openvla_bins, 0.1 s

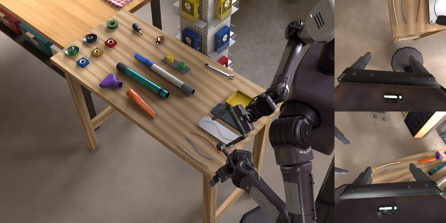R 219 79 1795, -74 49 46, -44 -87 23, 110. L 224 253 1755, -17 41 90, 83 -43 35, 110. Base. Camera 2487, -5 -64 -77

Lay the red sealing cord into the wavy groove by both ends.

141 127 138 117 149 139 255 128 128 128 128 128 128 255 128 128 128
